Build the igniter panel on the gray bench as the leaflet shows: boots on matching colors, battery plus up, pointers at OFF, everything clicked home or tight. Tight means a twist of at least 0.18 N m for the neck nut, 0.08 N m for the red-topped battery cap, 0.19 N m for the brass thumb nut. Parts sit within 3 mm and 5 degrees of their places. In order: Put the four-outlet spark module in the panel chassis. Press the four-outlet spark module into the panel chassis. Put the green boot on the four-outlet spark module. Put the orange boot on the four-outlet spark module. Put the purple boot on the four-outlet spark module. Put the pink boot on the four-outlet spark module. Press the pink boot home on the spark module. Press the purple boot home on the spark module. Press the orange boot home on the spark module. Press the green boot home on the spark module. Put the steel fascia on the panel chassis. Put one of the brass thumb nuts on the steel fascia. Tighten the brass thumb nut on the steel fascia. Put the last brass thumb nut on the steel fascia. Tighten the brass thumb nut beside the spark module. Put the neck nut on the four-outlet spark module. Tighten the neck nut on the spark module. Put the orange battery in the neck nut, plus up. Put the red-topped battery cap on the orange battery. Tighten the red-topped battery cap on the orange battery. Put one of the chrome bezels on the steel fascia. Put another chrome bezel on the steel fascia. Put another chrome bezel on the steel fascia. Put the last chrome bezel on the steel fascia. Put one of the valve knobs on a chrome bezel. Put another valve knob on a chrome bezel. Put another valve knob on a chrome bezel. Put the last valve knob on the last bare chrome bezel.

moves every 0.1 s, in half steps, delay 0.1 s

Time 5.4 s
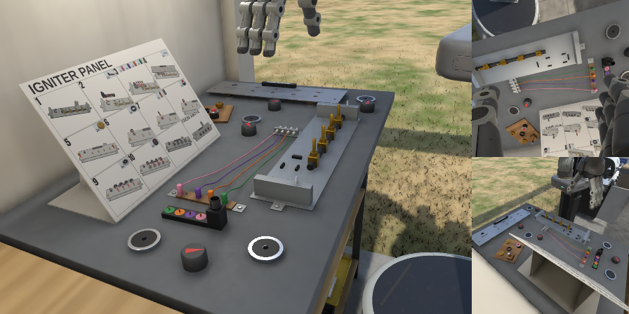C526 R522528439500600500431500427152t500408676i530590678m500590678r470590678e609423469

hold
B496500505
B485500519
B470499536
R507496490 B459498551
B452497560
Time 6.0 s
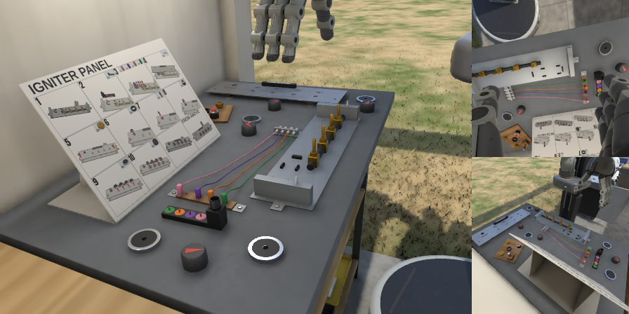C526 R530529423500600499437500422152t500408676i530590678m500590678r470590678e613423462

B449497562
R499500502 B451497558
B458498550
B470499535
R496502507 B485500518
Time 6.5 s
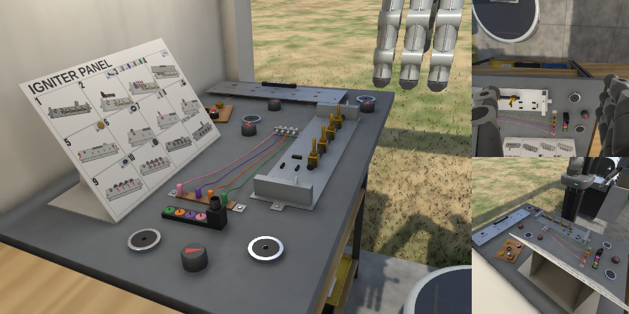C526 R561528380500600500455500411152t500408676i530590678m500590678r470590678e633423436

B500500510
R494502506 B513500517
B526501533
R499500498 B538501549
R499500498 B546502558
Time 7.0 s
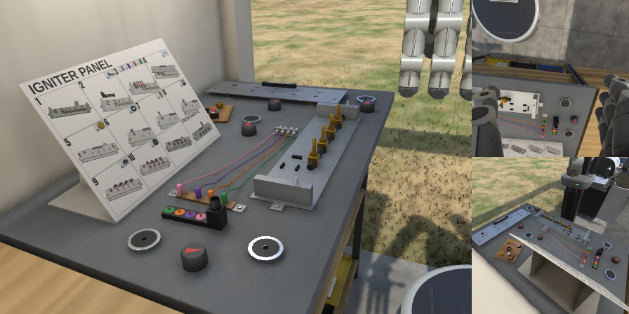C526 R561528372500600500463500407152t500408676i530590678m500590678r470590678e632423432

B551503566
R501500498 B553503568
B551503564
B545502557
B537502547
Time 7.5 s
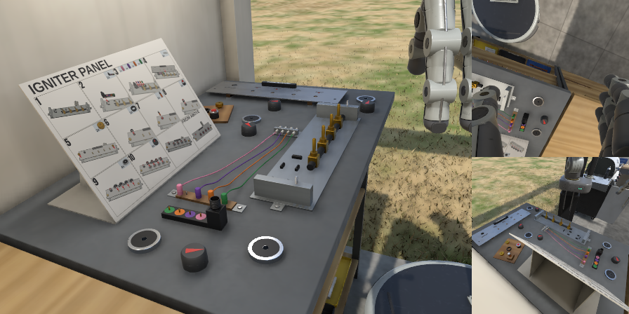C526 R553529352500600500487500401152t500408676i530590678m500590678r470590678e608423428

B527501534
R502500501 B514501516
R499500504
hold
hold
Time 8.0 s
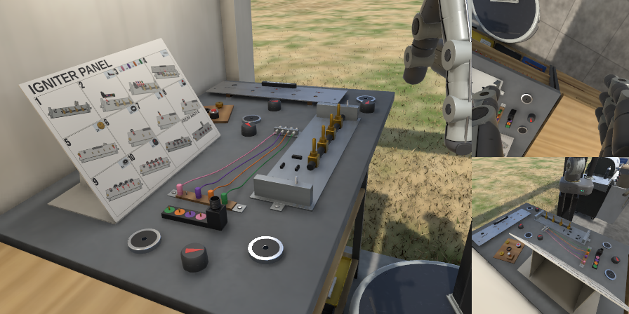C526 R552529345500600500496500400152t500408676i530590678m500590678r470590678e598423424

hold
hold
hold
hold
hold
Ri500501500r500501500
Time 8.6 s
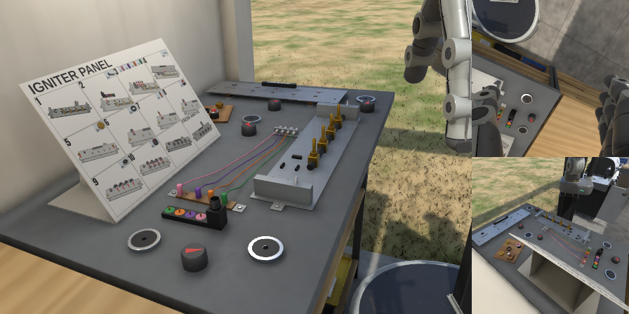C526 R552529345500600500495500400152t500408676i530590678m500590678r470590678e598423424

Ri500507497r500507497
Ri500517491r500517491
Ri500524487r500524487
Ri500522487r500522487
Ri500517488r500517488
hold
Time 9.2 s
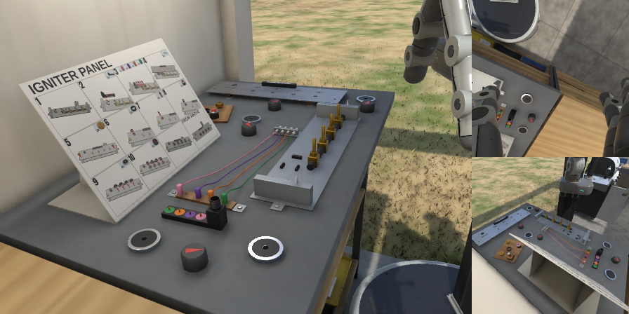C526 R552529345500600500495500400152t500407676i530614666m500590678r470614666e598423424

Ri500505495r500505495
Ri500505496r500505496
R495502503t500505500m500495500
R479512514500504500500t500512500i500505495m500488500
R460522529500506500500
R438534544500508500500t500510499m500490499r500503497
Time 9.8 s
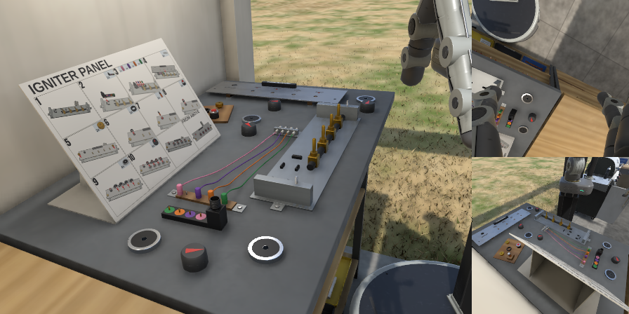C526 R550530346500600500494500400149t500412677i530622660m500584679r470622660e597423424

R425540554500512500500t500508499m500489499
R420544557500512500500t500507500m500489500
R417546558500512500500t500507500m500488500
R417546560500514500500t500507500m500487500
R417546560499514502500t500507500m500488500
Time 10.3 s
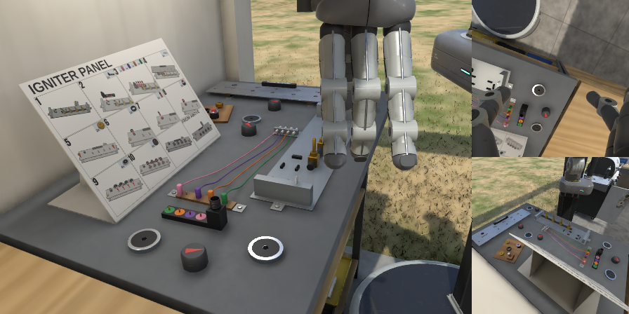C526 R530541360501600500484500401118t500426676i530619662m500567678r470621660e588427426

R417546558499512502500t500508500m500488500
R417546558499512502500t500508499m500488500
R417546560499512502500t500509500m500488500
R417546560499512502500t500509500m500488500
R420546557499512502500t500510500m500488500
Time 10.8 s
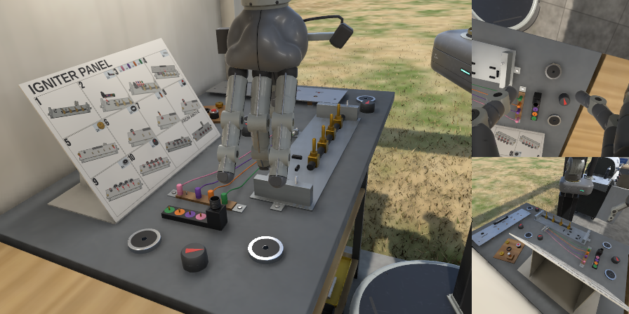C526 R506554377501600500472500404089t500436676i530619662m500548678r470621660e574434429

R425550554500512500500t500510500m500488500
R431556548500510500500t500510500m500495500
R442560541499508502500t500510500m500495500
R460564529501506502500t500512500
R476564518501504502500t500512500
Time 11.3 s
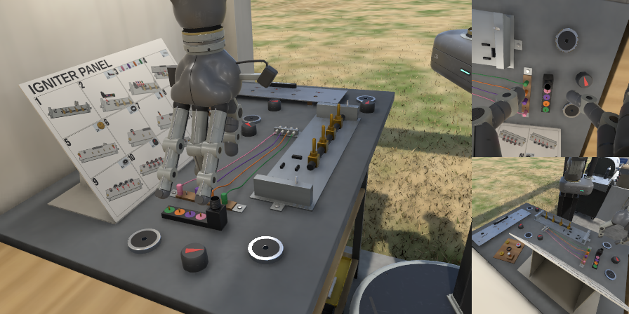C526 R486569391501600500462500407063t500449676i530619662m500536678r470621660e559447431

R489554507t500512500m500499500
R498538501t500504499i500505496m500492498r500502498
R500518500499500502500t500514497i500502498m500476493r500499500
Rt500505499i500505496m500494499r500503497
Rt500502500i500505496m500508502r500503497
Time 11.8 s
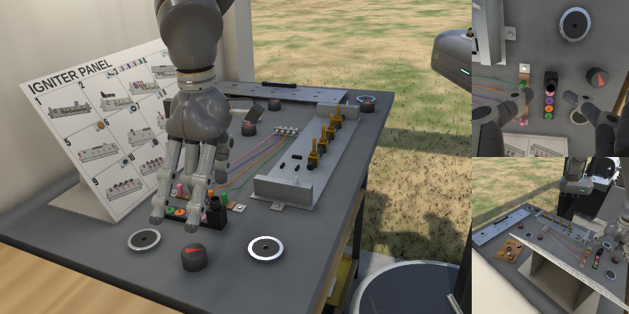C526 R483581394501600500460501408039t500463675i530620661m500525676r470620661e553454431

Ri500505496r500507494
Ri500503497
R500502500r500505496
R501510498i500502498r500503497
R501522498499502502500
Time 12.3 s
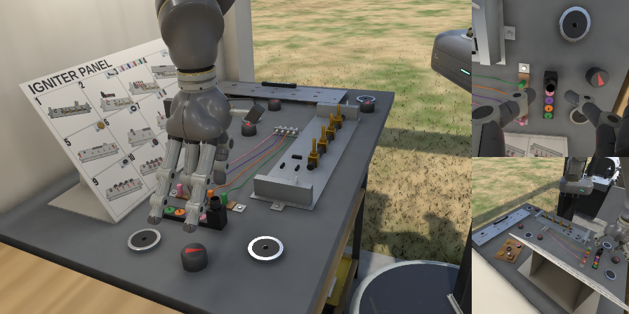C526 R483582394500600500460500408044t500465675i530622659m500533678r470624658e553453431

R500534500r500501499
R500542500
R500540500
R500534500
R502522501
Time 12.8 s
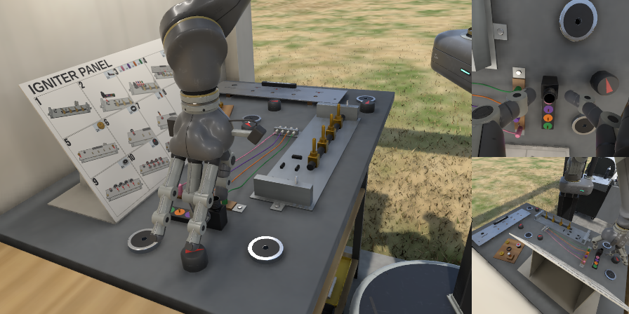C526 R483591394500600500460500409045t500465675i530623658m500533678r470625657e550458429

R500512500
R500506500
hold
hold
Rt500504500i500502498m500495500
Rt500511500m500488500
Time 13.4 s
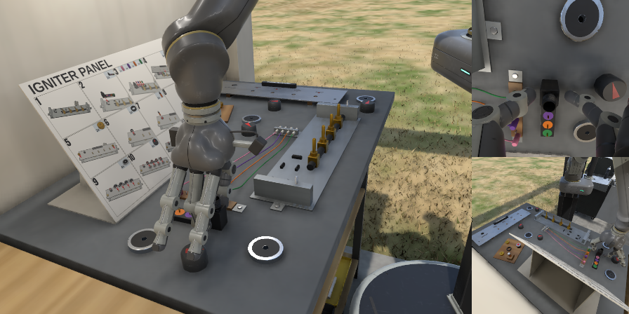C526 R483594394499600500460500409045t500465675i530623658m500533678r470625657e549460429

hold
Rt500511501i500502498m500488500
Rt500511500m500495500
Rt500504499i500502498m500491497r500499501
Rt500513494i500499501m500475489r500495505
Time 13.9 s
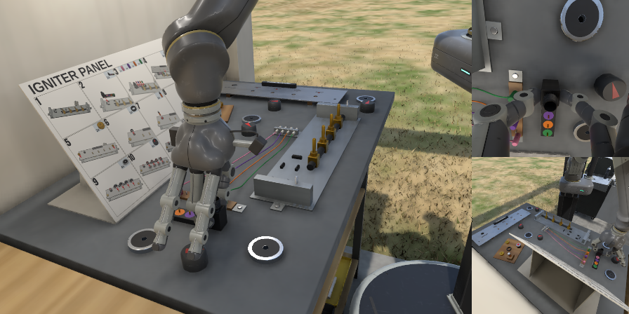C526 R483594394499600500460500409024t500475676i530622659m500523679r470625657e549460429

Rt500522489i500495504m500460479r500493506
Rt500526487i500492506m500459477r500492507
Rt500527488i500491507m500458478r500491507
Ri500492506r500493505
Ri500492505r500494504
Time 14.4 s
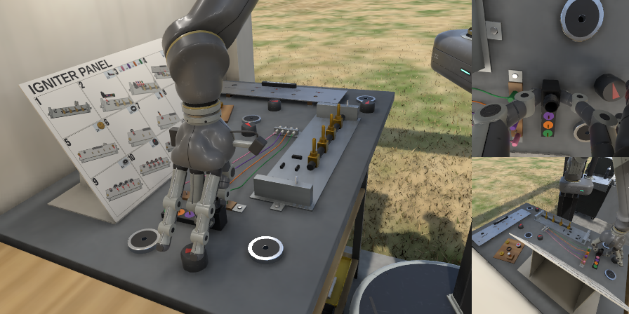C526 R483594394499600500460500409021t500477675i530614665m500521678r470615665e549460429

Ri500495503m500458477r500495503
Ri500495503r500495503
R501498502i500493504r500494503
R501492502r500494503
R502482501i500493504r500494503
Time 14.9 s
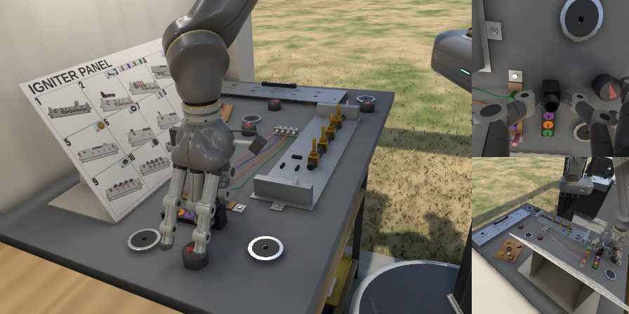C526 R483594394499600500460499409021t500477675i530608670m500521678r470606671e549460429

R501466502500504500500i500494503r500494503
R506452506500510500500
R516446517500522500500i500496502r500495502
R527454529501538498500
R540470541501560498500i500497501r500497501
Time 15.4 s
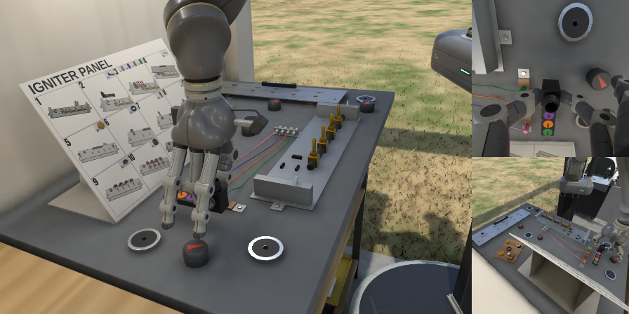C526 R485584396499600500451499413021t500477675i530599675m500521678r470598675e554453431

R553484552501576498500
R561492560500584500500
R564496565500590500500i500498501
R564498565501590498500
R561500560501588498500
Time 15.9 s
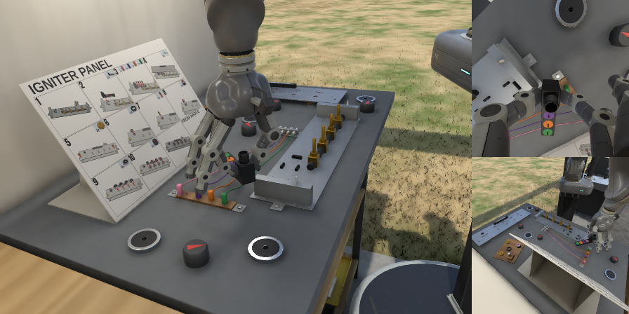C526 R499580410499600500405499467021t500477675i530596676m500521678r470595676e566440432

R554502554502580499500
R548508548502566499500
R536520538501552498500
R525532527500536500500
R512536514501520498500
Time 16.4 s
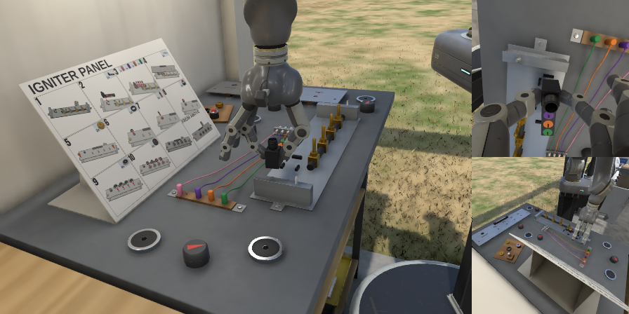C526 R514582424500600500407500537021t500477675i530594677m500521678r470595676e573434432

R507532504
R502520501
R500508500
hold
hold
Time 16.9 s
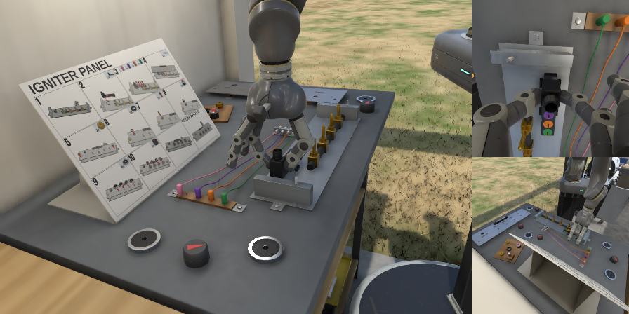C526 R515589426501600500411501545021t500477675i530594677m500521678r470595676e569437431

R500500500501500502500
R502506501503502503500
R502510499506502502500
R501512498
R498510499
